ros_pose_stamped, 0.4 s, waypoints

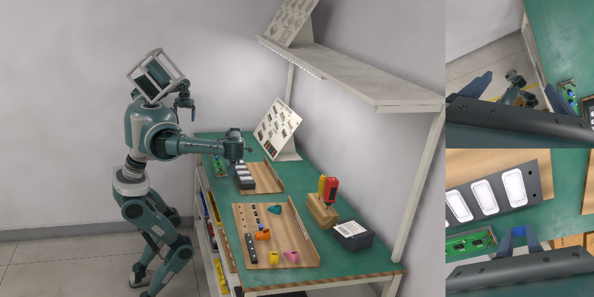R 402 -161 85, -1 0 -100, -20 -98 1, 25. L 299 398 183, 1 0 -100, 72 -70 1, 110. Base. Camera -267 -1709 997, 33 84 -42, 94 -35 5
right_pose: {position: {x: 0.4016, y: -0.1612, z: 0.0846}, orientation: {x: 0.995, y: -0.100, z: -0.002, w: 0.003}}
right_gripper: {position: 0.0247}
left_pose: {position: {x: 0.2990, y: 0.3983, z: 0.1830}, orientation: {x: 0.921, y: 0.389, z: 0.004, w: 0.002}}
left_gripper: {position: 0.1100}
base: {forward: 0.0000, left: 0.0000, turn_left: 0.000}

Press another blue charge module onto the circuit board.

right_pose: {position: {x: 0.4034, y: -0.0011, z: 0.0834}, orientation: {x: 0.996, y: -0.088, z: 0.001, w: -0.001}}
right_gripper: {position: 0.0000}
left_pose: {position: {x: 0.2987, y: 0.3981, z: 0.1831}, orientation: {x: 0.921, y: 0.389, z: 0.004, w: 0.002}}
base: {forward: -0.0001, left: 0.0001, turn_left: 0.000}
